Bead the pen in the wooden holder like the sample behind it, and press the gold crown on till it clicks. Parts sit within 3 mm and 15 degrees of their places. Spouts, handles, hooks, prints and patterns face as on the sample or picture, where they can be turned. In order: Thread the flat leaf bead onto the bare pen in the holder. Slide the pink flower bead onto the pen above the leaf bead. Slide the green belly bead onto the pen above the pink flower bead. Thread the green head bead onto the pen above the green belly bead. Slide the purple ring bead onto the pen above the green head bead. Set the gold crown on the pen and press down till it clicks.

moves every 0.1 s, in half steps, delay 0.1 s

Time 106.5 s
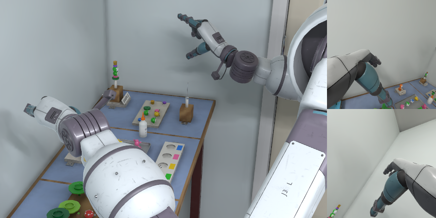C527 R518658708434529569473405513085t521486652i522629653m508554593e675682656 L438657548505563577590530469119t521513652i530370654m506370654e528664411

R487528502517472473500e528438548
R491534503515474472500e521442544
R493530503515478474500e515448539
R497528504512480476500e515452533
R500524502510484477500e513458529
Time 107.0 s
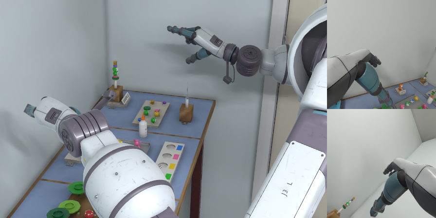C527 R514666708427536558449415489085t521486652i522629653m508554593e681667668 L438658548505563577590530469119t521513652i530370654m506370654e528664411

R502522502507486481500e512462524
R504522503505488485500e507470519
R503510505504492490500
R502510502501496492500
R500504500501498496500
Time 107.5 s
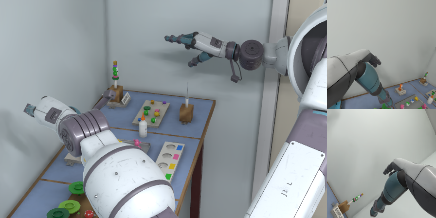C527 R515672708426543552439425476085t521486652i522629653m508554593e683659673 L438657548505563577590530469119t521513652i530370654m506370654e528664411

hold
hold
hold
hold
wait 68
R493500503500494502500t500503501i499490502e492538476
